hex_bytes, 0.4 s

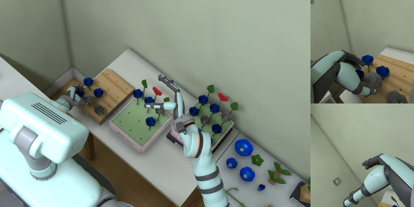R 98 946 561, -90 11 42, 41 -12 90, 81, tips 13 -10 103, 18 89 104, 3 90 105. L -159 1398 789, 58 77 25, 35 4 -94, 54, tips 12 -6 105, 18 -73 106, 3 -72 105. Base. Camera 1537, 9 87 48, 99 -10 0

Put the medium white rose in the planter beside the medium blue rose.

7FD8047FB80080080000080080080080080080080080080080D7FE96E8008008007288007C98008018368007FF84A800800800800
